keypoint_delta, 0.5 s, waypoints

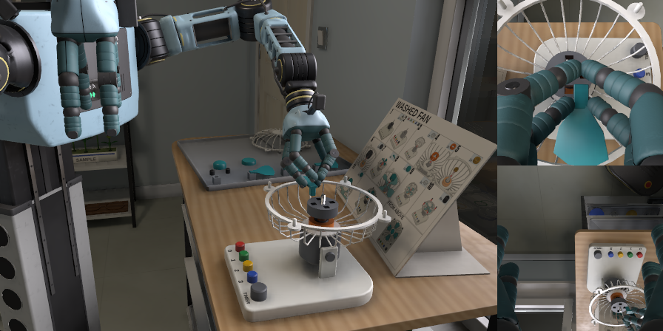R -174 112 485, 0 100 0, -25 0 97, 112, tips 19 -66 131, 19 66 131, -19 66 131, -19 -66 131. L 121 286 722, 12 79 -61, -98 -2 -22, 0, tips 18 7 131, 19 -6 130, -19 -12 131, -19 15 131. Base. Camera 483, 0 34 94, 100 -1 0

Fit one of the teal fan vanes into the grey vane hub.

R500500500500500500500500500i500500500 L516501495496507509496508509t500497499i500503499m500504498r500496498 B500500500
